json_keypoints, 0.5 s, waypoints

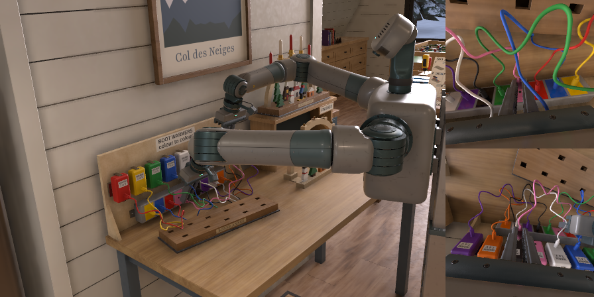R 674 -151 214, 25 -8 -97, 31 95 0, 11. L 773 16 60, 47 -15 -87, 30 95 0, 11. Base. Camera -25 1363 784, 40 -86 -32, -91 -41 -5
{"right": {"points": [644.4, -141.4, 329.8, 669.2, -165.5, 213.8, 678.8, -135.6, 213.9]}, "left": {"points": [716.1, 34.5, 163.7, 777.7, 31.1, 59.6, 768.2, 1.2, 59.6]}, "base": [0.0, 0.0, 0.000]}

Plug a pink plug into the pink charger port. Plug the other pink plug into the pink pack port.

{"right": {"points": [643.7, -140.5, 329.1, 670.4, -160.1, 213.3, 676.7, -140.7, 213.3]}, "left": {"points": [734.2, 24.3, 163.2, 794.3, 15.7, 59.1, 788.2, -3.7, 59.2]}, "base": [0.3, -0.1, -0.001]}
